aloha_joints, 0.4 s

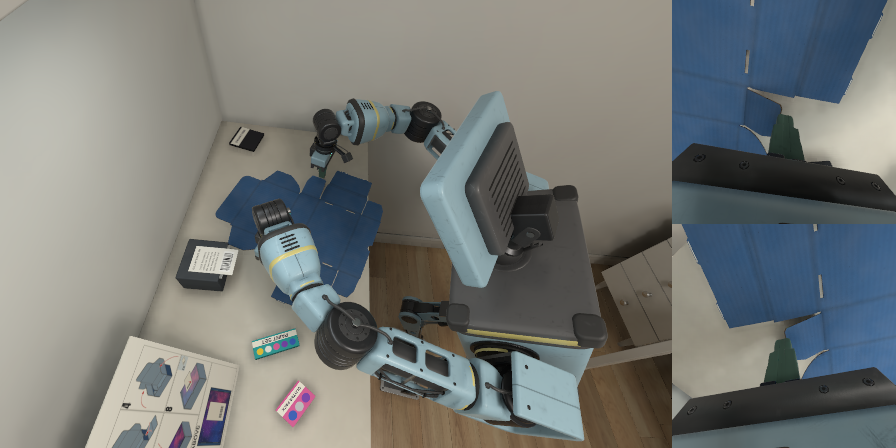R joints 129 43 -94 78 95 -93 40, 607 -305 59, -1 -1 -100, 9 100 -1, 0. L joints 134 5 -104 54 -74 86 -138, 637 48 59, 1 1 -100, 9 100 1, 0. Torso joints 329. Base. Camera 447 406 863, 6 -55 -83, -96 -27 11
[2.331, 0.088, -1.820, 0.944, -1.286, 1.503, -2.406, 0.00, 2.260, 0.744, -1.636, 1.357, 1.655, -1.621, 0.699, 0.00, 0.329, 0.000, 0.000, 0.000]

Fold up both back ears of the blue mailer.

[2.275, 0.132, -1.836, 0.987, -1.319, 1.442, -2.408, 0.01, 2.199, 0.782, -1.650, 1.375, 1.623, -1.555, 0.676, 0.00, 0.330, 0.000, 0.000, 0.000]
